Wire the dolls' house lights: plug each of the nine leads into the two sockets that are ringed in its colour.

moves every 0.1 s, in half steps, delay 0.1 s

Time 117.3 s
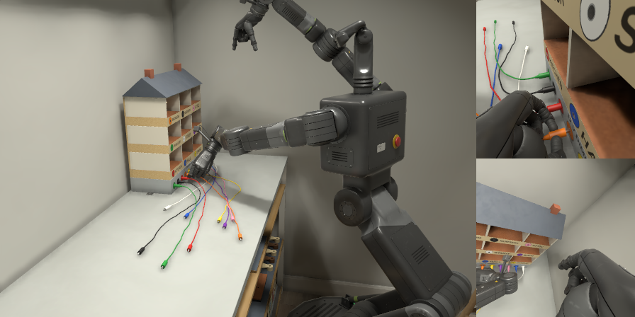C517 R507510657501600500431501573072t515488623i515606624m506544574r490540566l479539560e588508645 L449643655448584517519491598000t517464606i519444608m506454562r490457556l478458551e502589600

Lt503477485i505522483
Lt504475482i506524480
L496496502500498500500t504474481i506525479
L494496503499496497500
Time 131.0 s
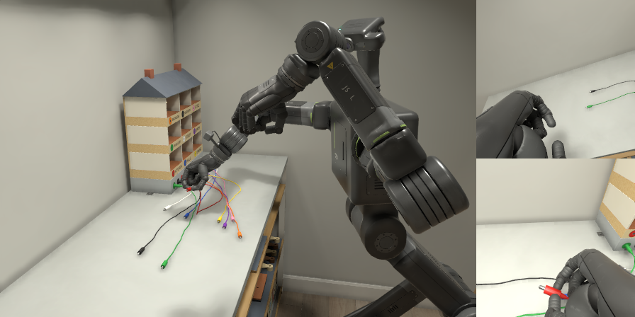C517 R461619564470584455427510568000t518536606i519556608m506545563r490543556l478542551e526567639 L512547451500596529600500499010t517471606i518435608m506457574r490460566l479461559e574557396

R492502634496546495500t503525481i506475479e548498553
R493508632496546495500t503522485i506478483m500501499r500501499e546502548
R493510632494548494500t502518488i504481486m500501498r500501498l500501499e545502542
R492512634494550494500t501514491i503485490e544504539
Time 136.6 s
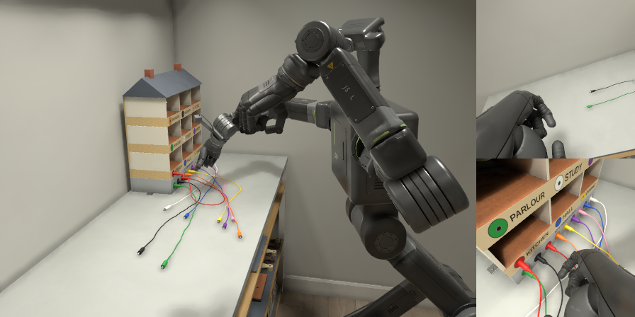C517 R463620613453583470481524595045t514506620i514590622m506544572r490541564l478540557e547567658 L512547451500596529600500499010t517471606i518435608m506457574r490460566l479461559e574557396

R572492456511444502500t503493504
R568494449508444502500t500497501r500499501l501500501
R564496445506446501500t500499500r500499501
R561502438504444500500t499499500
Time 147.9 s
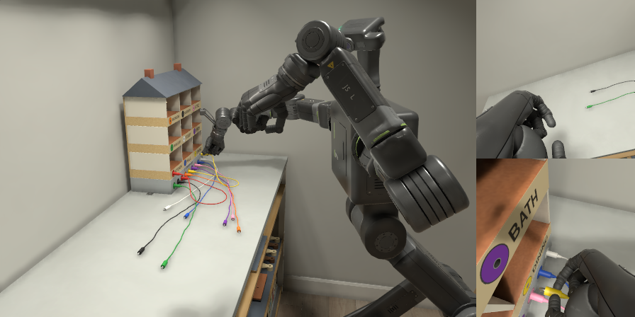C517 R462630689446582482522534591000t517536606i518556609m506546561r490544554l478543550e559570663 L512547451500596529600500499010t517471606i518435608m506457574r490460566l479461559e574557396

R499498497m500499501r500500501
R499496497
R499496497
hold
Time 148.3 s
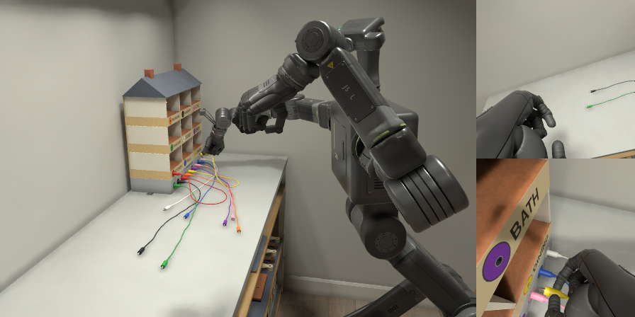C517 R461630688446582482522534591000t518535606i519556608m506545562r490544555l478543550e559570663 L512547451500596529600500499010t517471606i518435608m506457574r490460566l479461559e574557396

hold
hold
R490498501498502499500
R482498503499504497500
R479498504
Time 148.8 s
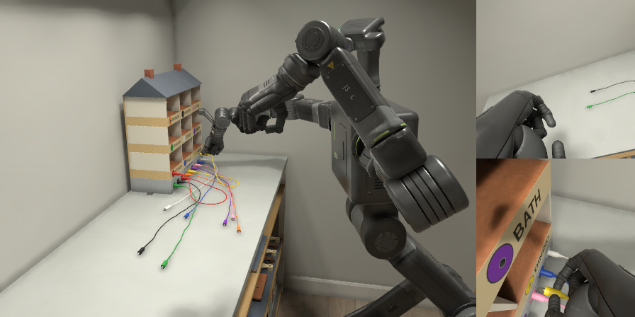C517 R460630688447583482524535591000t518535606i519556608m506545562r490544555l478543550e557570662 L512547451500596529600500499010t517471606i518435608m506457574r490460566l479461559e574557396

R484498504
R486498504
R489498503
R493498500
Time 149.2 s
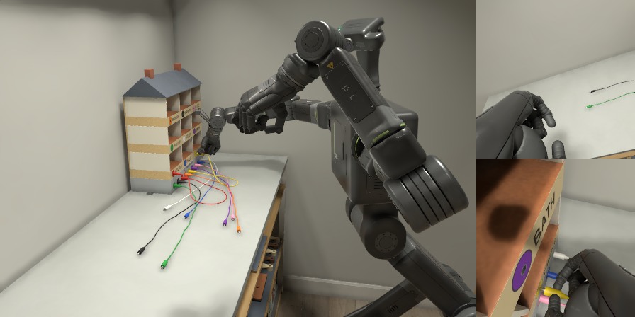C517 R457630689447583483524534591000t517535606i519556608m506545562r490544555l478543550e553570661 L512547451500596529600500499010t517471606i518435608m506457574r490460566l479461559e574557396

Rt502515492i503486491m500500501l501499501
Rt503518490i504483489
Rt503520487i504481486
Rt504523485i505479484
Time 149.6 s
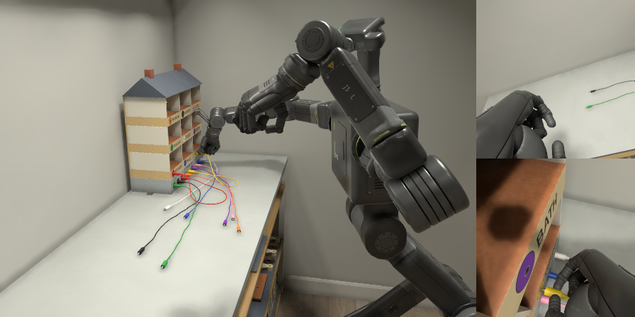C517 R457630689447583483524534591000t517536606i519556608m506545562r490544556l478542551e553570661 L512547451500596529600500499010t517471606i518435608m506457574r490460566l479461559e574557396

R497498498t504526481i506476480
R494498499501504503500t504527480i506475479
R490498497500506504500
R486496496500508504500
R483494497501506503500
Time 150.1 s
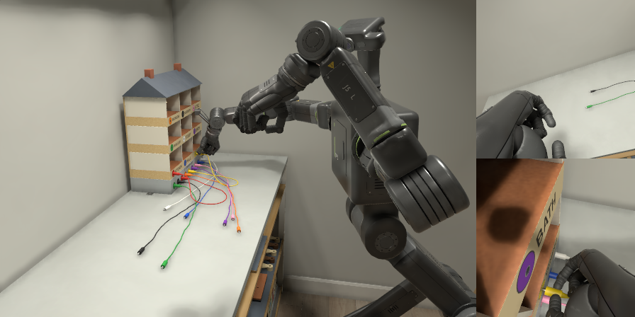C517 R456630689445582485528535590000t516536606i518556609m506545562r490544556l478542551e552571660 L513547451500596529600500499010t517471606i518435608m506457574r490460566l479461559e574557396

R483494497502504501500
R480496498
R478496499499502502500
R480496498
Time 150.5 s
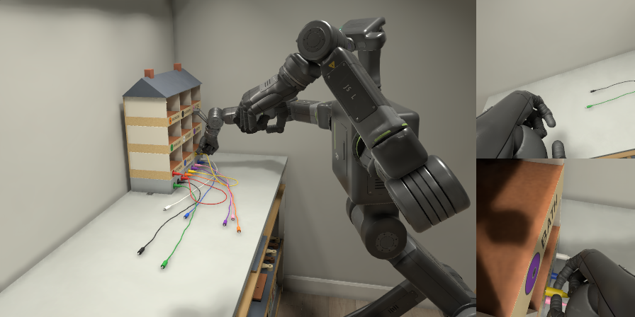C517 R454630690445582487530534589000t515537606i518557609m506545563r490544556l478542551e550571659 L513547451500596529600501498010t517471606i518435608m506457574r490460566l479461559e574557396

hold
hold
hold
R494496499t503514492i503485491
R501498498500500500500t501500500i500499500
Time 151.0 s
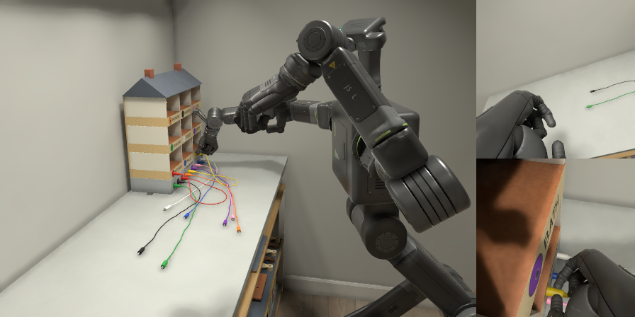C517 R454630690444582487530535589000t515537606i518557609m506545563r490544556l478542551e550571659 L513547451500596529600501499010t517471606i518435608m506457574r490460566l479461559e574557396

R502498497t500499500i500501500
R502496497t500498500i500502500
R512482500t500498500i500501500
R528464500500496500500t500497500i500502500
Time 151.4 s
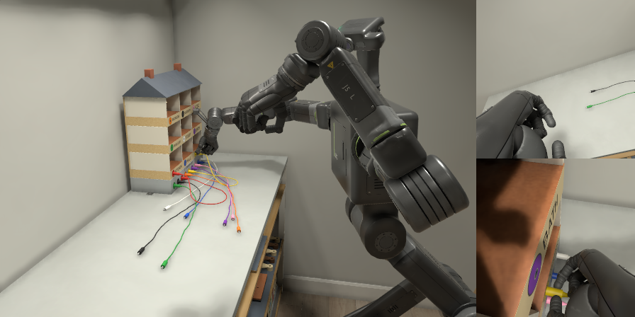C517 R456628690444582487530534589003t515534606i518560609m506545563r490544556l478542551e552570660 L512547451500596529600500499010t517471606i518435608m506457574r490460566l479461559e574557396

R554458490504488500500t501493500i499507498m500499504r500498504l500499503
R578462476512478500500t501495500m500498507r500499504
R600470458516466500500t501497500i499504499m500498508r500499504l501498506
R608474445518458501500t501500500m500500506r500497504l500499504
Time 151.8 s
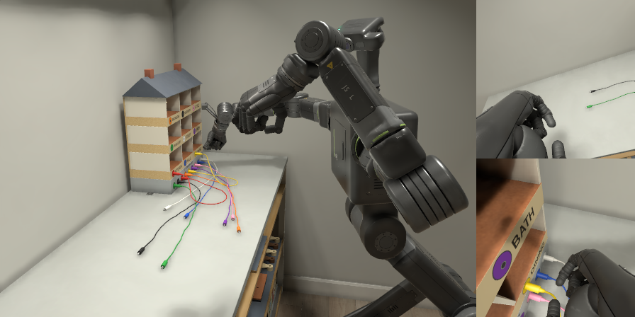C517 R472621684446583484514527595011t516529606i517566607m506543570r490542560l478540556e569568667 L512547451500596529600500499010t517471606i518435608m506457574r490460566l479461559e574557396

R603482425517452503500i500499500m500501504r500498504l500500503
R583486407515448502500m500501503r500499505l500500502
R551494388512448503500m500500502
R518500377510448503500l501500501
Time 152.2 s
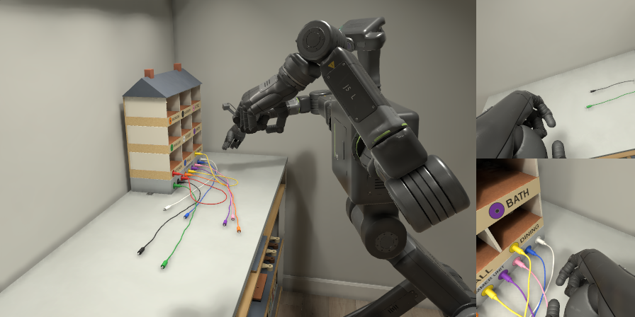C517 R487619665451584476480516597010t517529606i517565607m506544574r490540566l478540558e591565669 L513547451500596529600500499010t517471606i518435608m506457574r490460566l479461559e574557396

R491508372507452504500l501500501
R476510373505454503500
R473512371505456503500
R472510373504456505500
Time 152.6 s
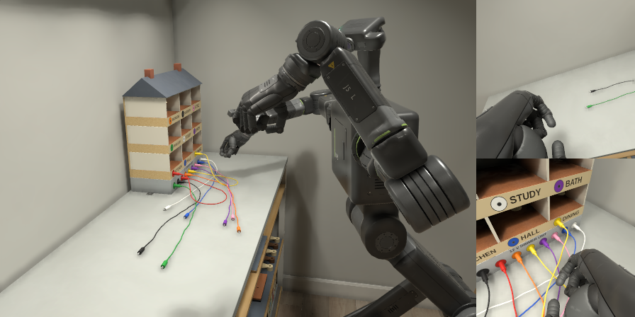C517 R483621639458584465451511586010t517529606i517565607m506543574r490540566l479540559e586566669 L512547451500596529600500499010t517471606i518435608m506457574r490460566l479461559e574557396

R473510371504456505500
R473510371504456505500e431504492
R472510373505456503500e423506486
R468506375504456505500e419504481
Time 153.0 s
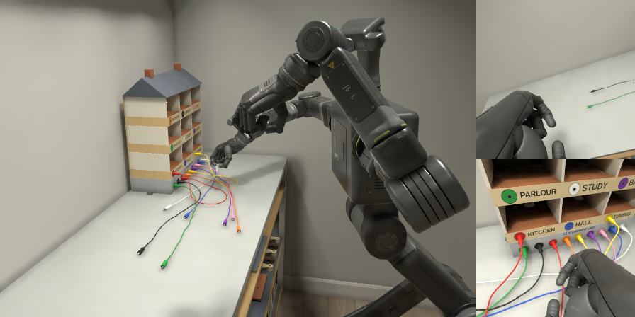C517 R478623613468585457427507568010t517529606i517565607m506543574r490540566l479540559e573568668 L512547451500596529600500499010t517471606i518435608m506457574r490460566l479461559e574557396

R463510375502456504500
R454508379504456505500
R443512382504456505500
R434514390501456505500
